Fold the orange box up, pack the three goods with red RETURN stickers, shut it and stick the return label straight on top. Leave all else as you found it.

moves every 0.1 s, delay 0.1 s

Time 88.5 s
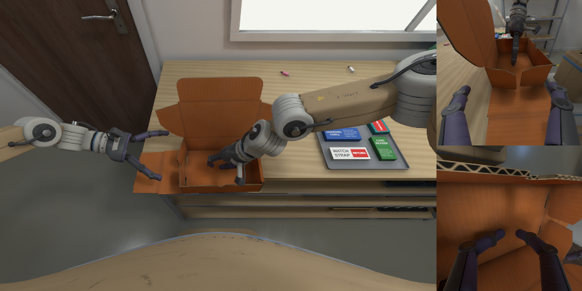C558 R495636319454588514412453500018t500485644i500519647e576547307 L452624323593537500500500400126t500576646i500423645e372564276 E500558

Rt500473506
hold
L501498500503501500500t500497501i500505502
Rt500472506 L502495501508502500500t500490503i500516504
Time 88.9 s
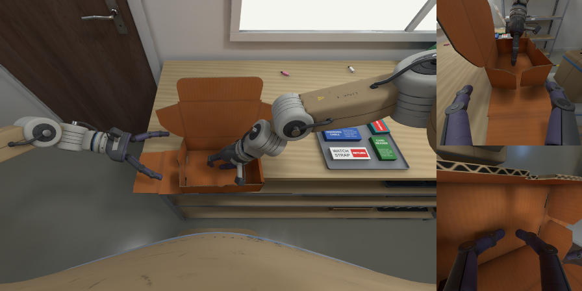C558 R495636319454588514412453500018t500484644i500519647e576547307 L452624323593537500499500400126t500574646i500426647e372564276 E500558

L503492501515503500500t500495500i500505500e494492498
L505489501524505501500i500500498e492492495
L506487500531507501500t500500498i500497497e492494494
L506487499534509501500t500499500i500501500
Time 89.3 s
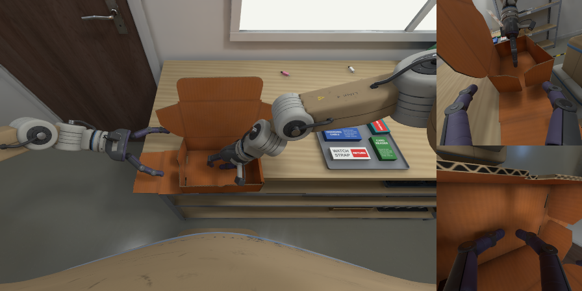C558 R495636319454588514412453500018t500484644i500519647e576547307 L453621324593537504493528404118t500568647i500433648e370562275 E500558

Rt500472506 L505488497534509501500t500488502i500519503
L506490495534508500500t500474503i500540502
L505493493535508500500t500474502i500540500
Rt500471506 L505496491535509501500t500472499i500545493
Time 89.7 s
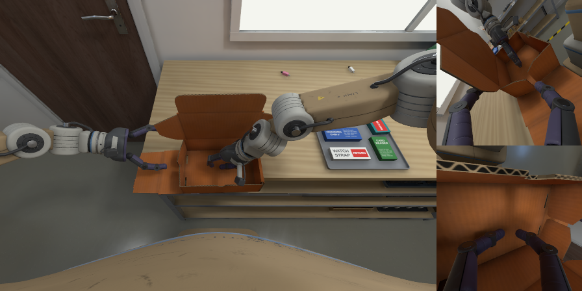C558 R495636318454588514412453500018t500484644i500519647e576547307 L455616323593534511482571432076t500549649i500456650e367560271 E500558

L503499489535509501500t500489500i500523497
L503502489535509501500t500520497i500469496
L503505491535509501500t500521498i500459498
L502507492535509501500t500515497i500469498
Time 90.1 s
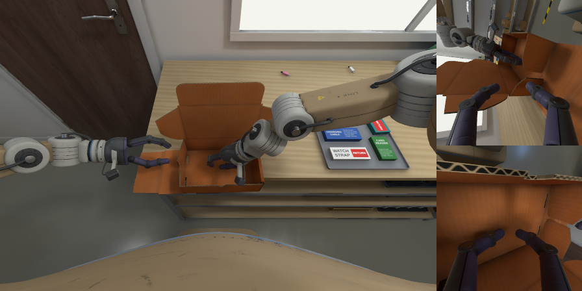C558 R495636319454588514412453500019t500484644i500519647e576547307 L456616319595528515475595481065t500546648i500464649e365561268 E500558

L502509495532508500500t500498499i500497499
L502509500527507500500t500500499i500502500
L504509506521507500500
L507507512512506501500
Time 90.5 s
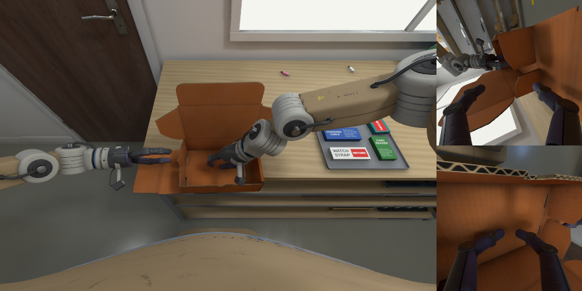C558 R495636319454588514412453500018t500484644i500519647e576547307 L457621319597521515475593527085t500551646i500449647e367564268 E500558

Rt500471505 L512505511505503501500
L518503502e509504510
L525500495498498500500
L532497493495495499500
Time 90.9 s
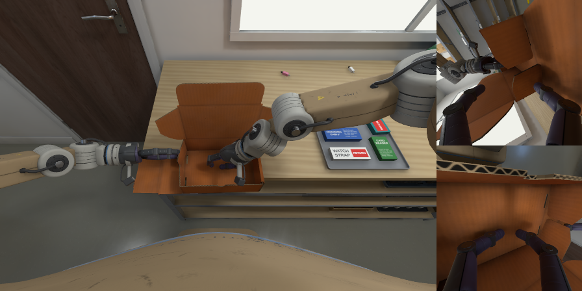C558 R495636319454587514412453500019t500483644i500519647e576547307 L463623321597521513476591535087t500552646i500449647e372567274 E500558

L535497499494493499500
Rt500472506 L534498510493492499500
L530499518493491498500
Rt500473506 L523499520495493499500
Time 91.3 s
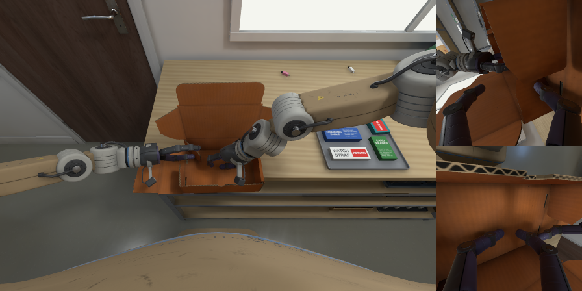C558 R495636319454587514412453500019t500483644i500519647e576547307 L477622324596520521475594523087t500553646i500449647e377572275 E500558

L515499516497495499500t500499501
L507499509498497499500
L502499504
L501498502
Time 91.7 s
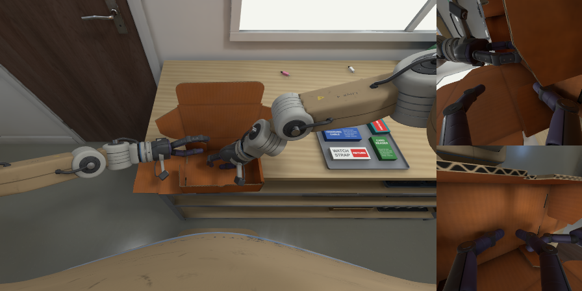C558 R495636319454587514412453500019t500483644i500519647e575547307 L482623329595520526475595517086t500551646i500449647e382576277 E500558

hold
hold
Rt500473506 L494498498
L485498494t500501499
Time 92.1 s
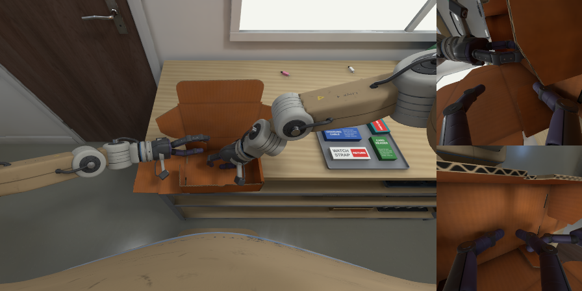C558 R495636319454587514412453500019t500483644i500519647e575547307 L482622330594520526475596516086t500551647i500449647e382576278 E500558

L473498486
Rt500473506 L462497482
L459497484498497499500t500501500
L464498491496494498500
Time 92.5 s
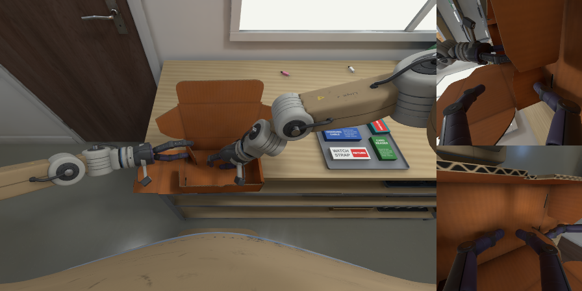C558 R495636319454587514412453500019t500483644i500519647e576547307 L468622324594520527475595516086t500552646i500449647e374572271 E500558

L473499503493491497500e489494488
L481500514491489496500
L486500520493491496500t500499500
L488500520496495498500
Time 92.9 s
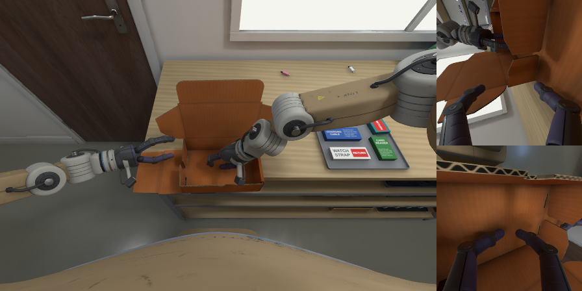C558 R495636319454587514412453500019t500483644i500519647e576547307 L457622328591519538478598502087t500553646i500449647e368569265 E500558

L492500520
Rt500474507 L495500520
L497499514
L500499506
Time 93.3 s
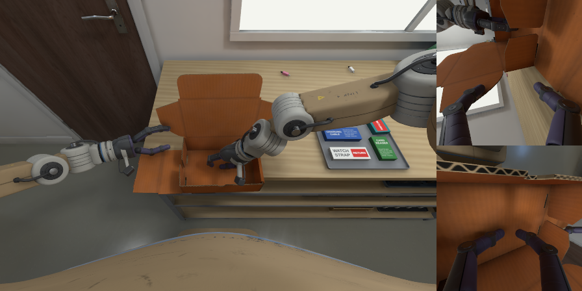C558 R495636319454588514412453500018t500484645i500519647e576547307 L453622336590519539479598500087t500552646i500448646e370570268 E500558

Rt500473506 L502499494
L504498483
L506498474
L507498472
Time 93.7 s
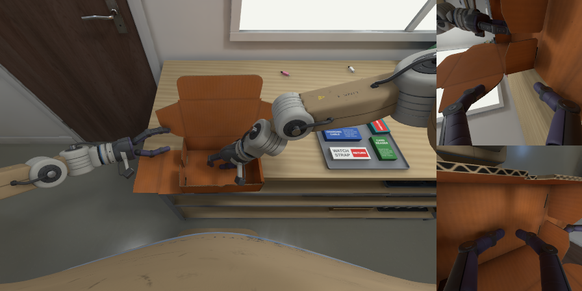C558 R495636319454588514412453500018t500484645i500519647e576547307 L454622332590519540479598500087t500552646i500449646e369570266 E500558

L506498477
Rt500473505 L504498486
L503499492
L501499497
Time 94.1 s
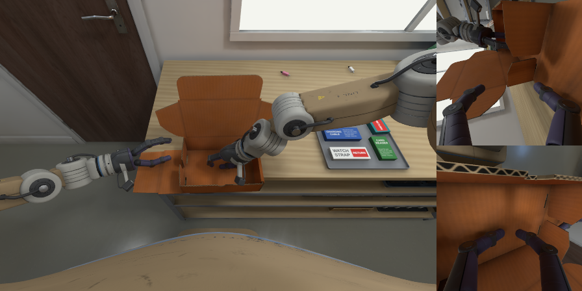C558 R495636319454588514412453500018t500484645i500519647e576547307 L456622324590519540479598500087t500552646i500449646e367569262 E500558

hold
hold
L501498495i500501500
L501497489t500493500i500510500
L497498483500501500500t500495500i500505500
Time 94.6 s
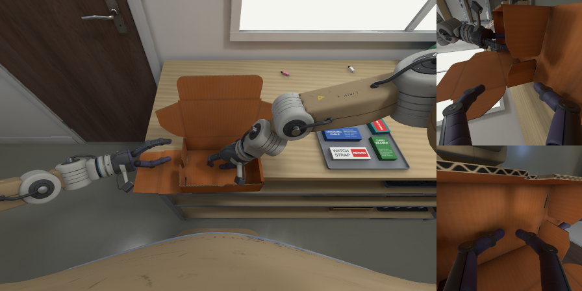C558 R495636319454588514412453500018t500484644i500519647e576547307 L456621323590519540479598500086t500552646i500449646e366569261 E500558

L492500479500502501500i500505500
L487502477t500499500
L485503476499502501500t500493500i500505500
L485503476t500498500i500505500
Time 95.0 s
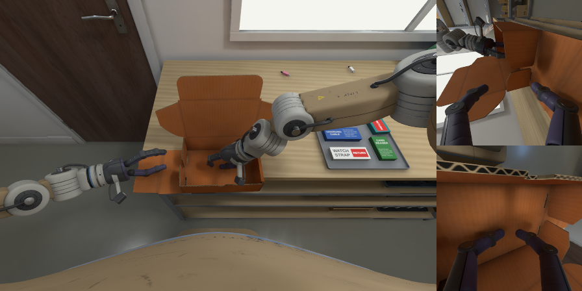C558 R495636319454588514412453500018t500484644i500519647e576547307 L452622315590520538478598500075t500547646i500455646e363566256 E500558

L485503476500502500500t500496500
L484503477500503501500t500493500i500511499
L482504476499502501500t500486498i500520497
L481506474496500499500t500499500i500499500
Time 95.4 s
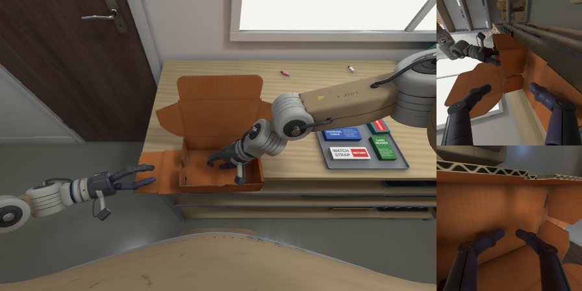C558 R495636319454588514412453500018t500484644i500519647e576547307 L445624305591522535477597500062t500541646i500462646e359561251 E500558

L479509473493498498500t500505501i500492501
L478516475490497497500
L479525477489496497500
L486535484492496498500e509521499
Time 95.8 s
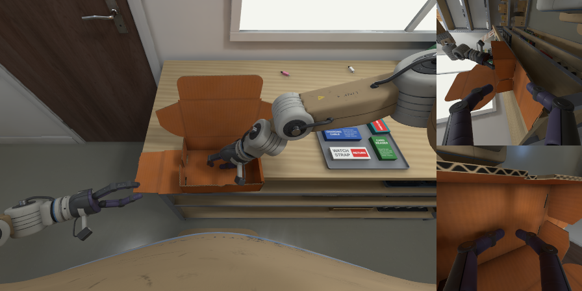C558 R495636319454588514412453500018t500484644i500519647e576547307 L435629294591523535479597489061t500540646i500462646e357559246 E500558

L493542491495498499500
L498546498498499499500
L500545503
L501536511
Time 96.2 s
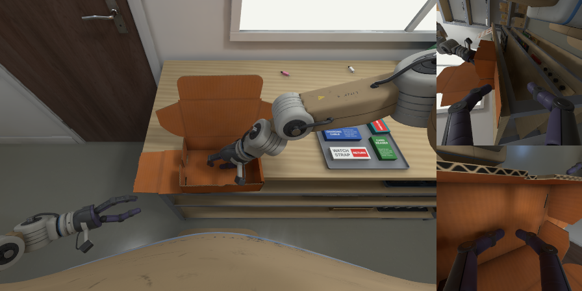C558 R495636319454588514412453500018t500484644i500519647e576547307 L431646289590523536483597480063t500540646i500461646e364572246 E500558

Rt500473505 L501521520
L502506525
L503491524
L504475517
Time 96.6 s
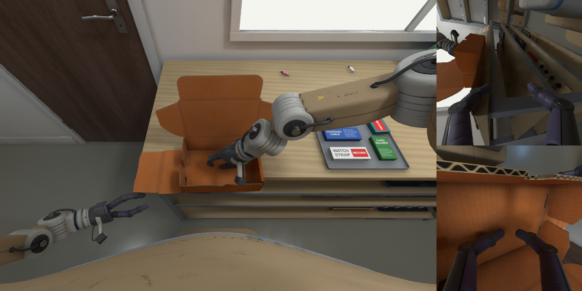C558 R495636319454588514412453500019t500484644i500519647e576547307 L431657297590523536483597480063t500540646i500461646e373582249 E500558

L505463508
L510455503i500499500
L515452502
Rt500474506 L522454505
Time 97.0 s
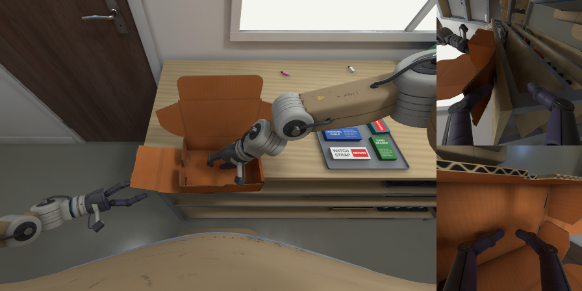C558 R495636319454588514412453500019t500483644i500519647e576547307 L434643302590524537482596480062t500540646i500461646e364571251 E500558

L529459509501501500500
L534464516504503501500
L536471522507505501500i500497501e504498519
L538481524510505501500
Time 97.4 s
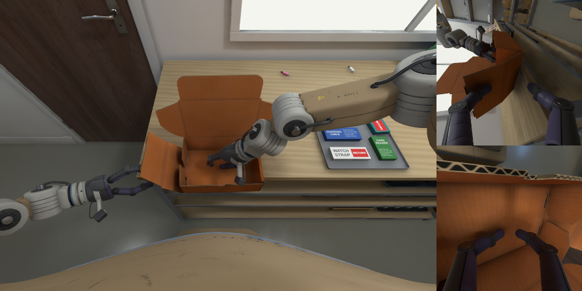C558 R495636319454587514412453500019t500483644i500519647e576547307 L445626306590524536481597482062t500540646i500462646e360562253 E500558

L537490522511504501500
L529496515508503501500
L520498509505502500500i500499500
Rt500474507 L510499504
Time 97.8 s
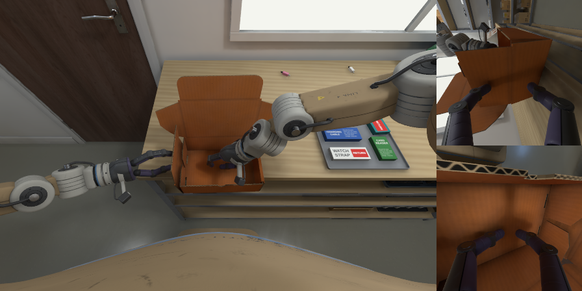C558 R495636319454587514412453500019t500484644i500519647e576547307 L460620315592520533479598497064t500540646i500459647e365566261 E500558

L504499500
hold
Li500500499
L501499500500500501500t500497500i500504500
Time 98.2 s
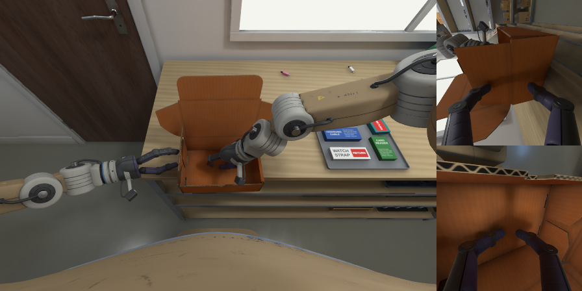C558 R495636319454588514412453500018t500484645i500519647e576547307 L462620316592519533480598499064t500540646i500459647e366568263 E500558

L505499501500500504500t500493499i500509499
L509498502500500508500t500485497i500522496
L513498502499501514500t500476494i500534490
Rt500473506 L515498503499501520500t500502501i500499501
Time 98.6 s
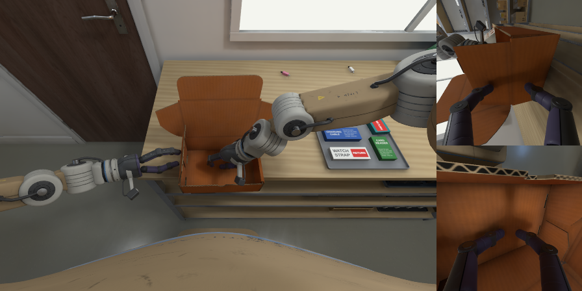C558 R495636319454588514412453500018t500484645i500519647e576547307 L464620317591524533474597500048t500532645i500468646e366567264 E500558

L514500502499500523500t500511503i500486504
L514500502499500525500t500516504i500478506
L512501501499501525500t500506501i500482504
Rt500473505 L510501501499501525500t500499500i500498501e520488537
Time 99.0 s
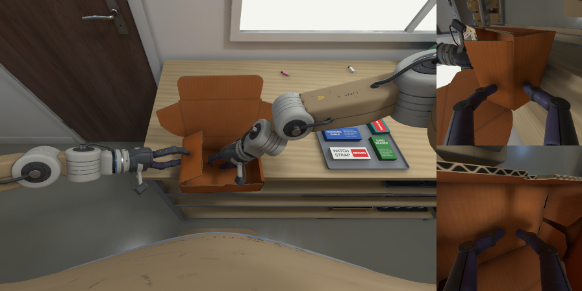C558 R495636319454588514412453500018t500484645i500519647e576547307 L469621318579552532445584498050t500534646i500468646e368562271 E500558

L509502501499500525500t500491499i500514498e528486543
L508503501500499526500i500516497
L507504501501499526500
Rt500473506 L506506501502499525500
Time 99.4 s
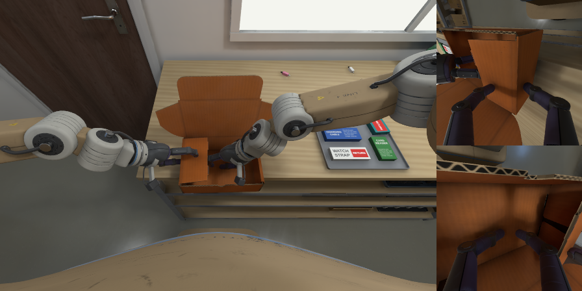C558 R495636319454588514412453500017t500484644i500518647e576547307 L471623318555577532419558498049t500533646i500467646e379557288 E500558

L505508502503498525500t500495499
Ri500502500 L505511502504498525500e576479537
L505512502506498523500i500504500e580477527
L503514501506498521500e575480516
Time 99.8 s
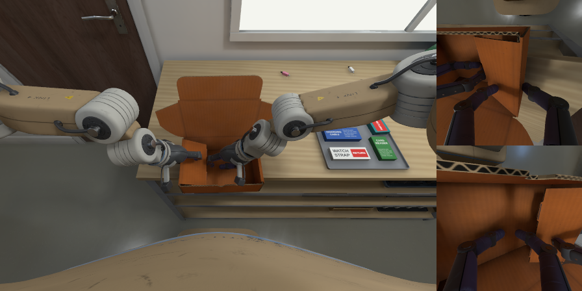C558 R495636319454587514412453500018t500484644i500518647e575547307 L472626319524590536404527499039t500530646i500474645e405550305 E500558

L501514500505498516500t500494499i500505500e559487506
L499513500505499512500t500493499i500506500e544493501
Rt500472506 L498510500504500507500t500492499i500507499e527497499
L497508499503500503500t500492499i500508499e515498499
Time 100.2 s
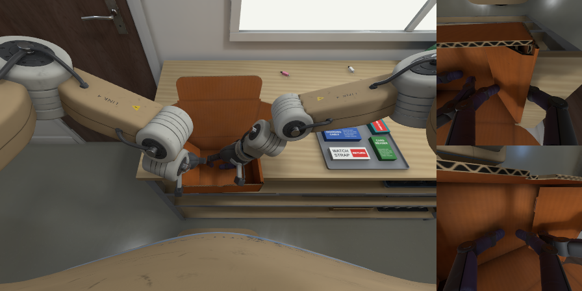C558 R494636319453587514412453500018t500484644i500519646e575547307 L471632320502590544400503498034t500527645i500477645e430544309 E500558

L497506499502499501500t500491498i500509498e509499499
L497505499502499501500t500491497i500509498e508499499
L498504499502500500500t500490497i500509498e507499498
L497504499502500500500t500491498i500511498e505499499
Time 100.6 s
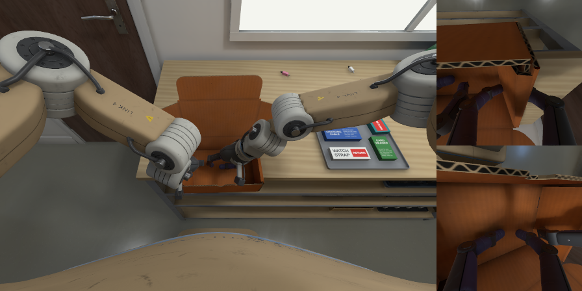C558 R494636319453587514412453500018t500484644i500519646e575547307 L470634320499588548400500498022t500521644i500483644e435542309 E500558

L496504499t500490498i500512497e505497499
L495504499501499500500i500514496e504497500
L495504499501499500500t500490497i500516495
L495504500501500501500i500518494
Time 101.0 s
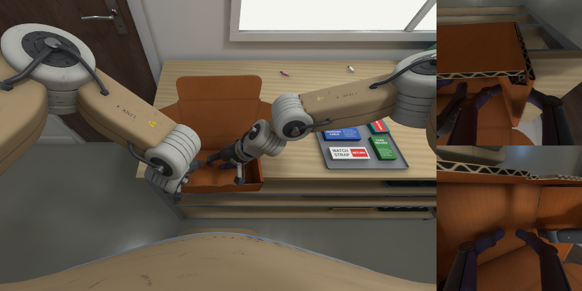C558 R494636319453587514412453500018t500484644i500519646e575547307 L469634320500586551400501498021t500519644i500481644e437540309 E500558

L495504500t500490496i500520493
Rt500471506 L495504500500499500500
L495503500t500489496i500522492
L495502500500499501500
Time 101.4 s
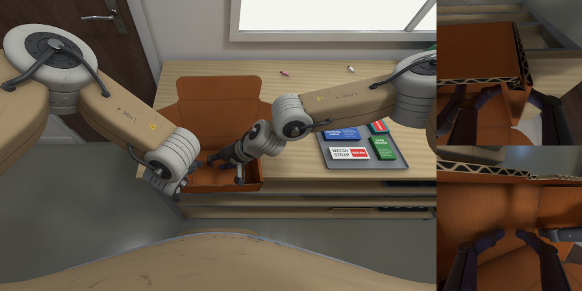C558 R494636319453587514412453500018t500484644i500519646e575547307 L469635320500585552400501498019t500517644i500481644e437540309 E500558

L495500500t500488495i500524490
L496498500t500488495i500526490
L496497500t500487495i500527489
Rt500471507 L496496500t500486494i500528488e503493500
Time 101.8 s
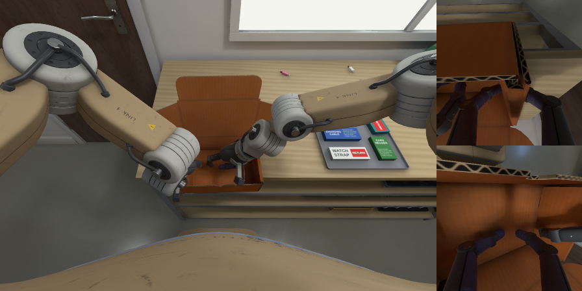C558 R494636319453587514412453500018t500484644i500519646e575547307 L469634320500585552400501498019t500517644i500481645e438540308 E500558

L496495500i500529486e505488501
L496495500t500483492i500533484e505489500
Rt500470506
Lt500482492
